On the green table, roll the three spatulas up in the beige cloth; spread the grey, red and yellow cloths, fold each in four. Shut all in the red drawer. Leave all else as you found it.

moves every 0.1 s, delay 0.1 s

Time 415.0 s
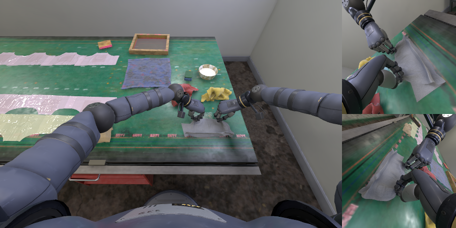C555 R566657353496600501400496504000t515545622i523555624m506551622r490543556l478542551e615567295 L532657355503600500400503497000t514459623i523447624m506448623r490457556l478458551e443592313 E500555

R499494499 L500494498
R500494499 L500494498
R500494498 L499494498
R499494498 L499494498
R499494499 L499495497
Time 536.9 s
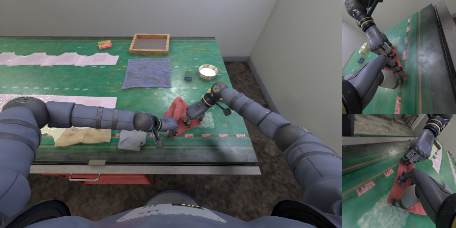C555 R529660349498600500407498463043t515515625i524574625m506574626r490540566l479539560e592599297 L499657331503600502413504450000t517459623i525445626m507447625r490457556l478458551e403579308 E500555

R497505498t501511498i499497499m500497499r500500499l500500499
R496505498t501521496i499495498m500495497r500500497l500500497
Rt502529494i499493497m499494496
R496504498i499494498r500500497l501500497
Rt502518496i499495499m500495499r500500497l501501498 L500500500
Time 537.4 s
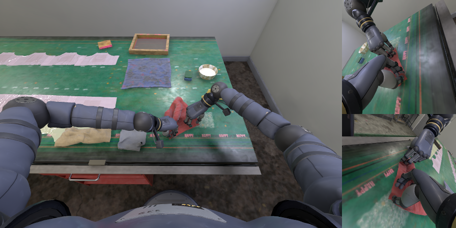C555 R528660349498600500407498464018t515527623i523561623m506561623r491540564l479539557e592599297 L499657331503600502413504450000t517459623i525445626m507447625r490457556l478458551e402579308 E500555

R498501499i500497500m500496500l501501498
R498502499t500505499i500496500m500496500r500500497l500500498
R498503499t500506498i500495499m500495499l500500498
Rt500506499i500496500m500496500r499500497l500500498
R498504499t500503500i500498500m500498500l500501498
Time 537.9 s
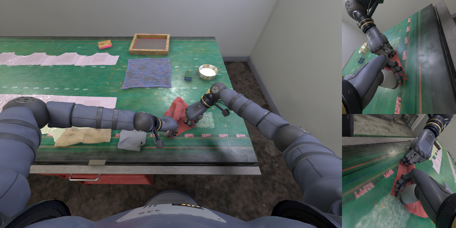C555 R527661349497600499407497463000t517541621i523555623m506555622r491540560l479540554e591600297 L499657331503600502413504450000t517459623i525445626m507447625r490457556l478458551e403579308 E500555

Rt499500501i500499501m500499501r500501498l500501498
Rt499499501i500500501
Rt499497501i500501501m500500501r500502499
Rt499498501i500500501r499501501l500500501
Rt500505499i500497500m500497499l500500502
R499504499t500512496i499494498m500493497l500500501
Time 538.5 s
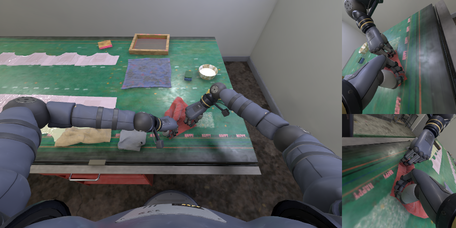C555 R527660349497600499407497463000t517539622i523553624m506554624r490542557l478541552e591600297 L499657331503600502413504450000t517459623i525445626m507447625r490457556l478458551e403579308 E500555

Rt501515494i499493497m500492496r500501499l500500499
R498505499
Rr500501498l500501499
R497504499t501515494m499495498
Ri498493497m499495498
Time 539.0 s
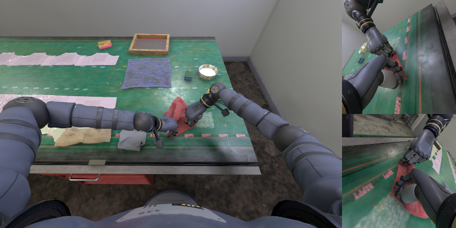C555 R527660349498600499407497463000t517540622i523552624m507550622r490543557l478542551e591600297 L499657331503600502413504450000t517459623i525445626m507447625r490457556l478458551e403579308 E500555

R498504499t501516494
Rl501500499
Ri499494498m499496498
hold
hold
hold
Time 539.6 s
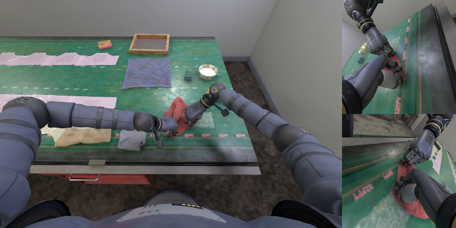C555 R526660348497600499407497463000t516543622i523550624m505548622r490543556l478542551e591600297 L499657331503600502413504450000t517459623i525445626m507447625r490457556l478458551e403579308 E500555

R499502499 Le502496503
R499501499 L500500501
R499498500 L500499501500501500500
R499496500 L499499501
R500494500m500496498 L499498501500501501500
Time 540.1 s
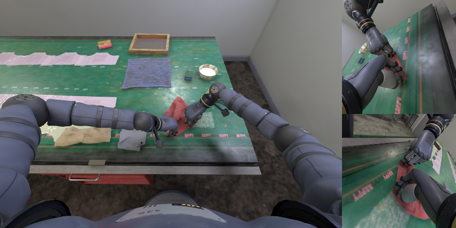C555 R526660348497600499407497463000t515544621i523550624m505548622r490543556l478542551e591600296 L499657331503600502413504451000t517459623i525445626m507447625r490457556l478458551e403577309 E500555

R500493500i498493497 L499498501
R500493500 L499498501500501500500
R500494500i498492497m500497499 L499497502
R500494500 L499496502500501500500
R500493500t502511496 L499497501500502500500
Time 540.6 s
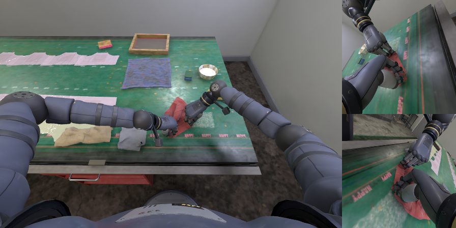C555 R526656348497600499407497463000t516546621i524551625m505546622r490543556l478542551e592598297 L498656332503600502412503452000t517459623i525445626m507447625r490457556l478458551e403575309 E500555

R500493500m500497499 L499496501
R500494500 L499495502500501500500
R500495500t501511495i497490496m500496498 L500496501500501500500
hold
hold
